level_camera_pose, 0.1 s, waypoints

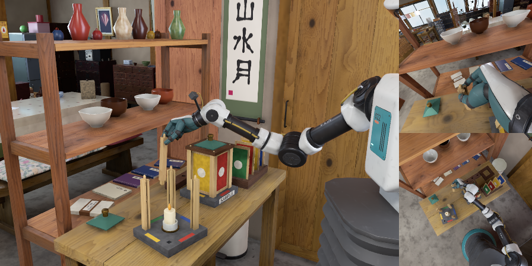R -126 394 1275, -61 66 -44, -58 0 81, 8, tips 15 29 124, 16 58 125, 7 45 62, -10 43 56, -22 41 51. Base. Camera 640, 0 27 96, 100 -1 0
R468598569439566456442500581008t500500500i500500500m500500500r500500500l500500500 B500500500

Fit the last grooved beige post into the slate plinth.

R468598569439566456441500581000t502518495i503483494r500499500l501500500 B529554466
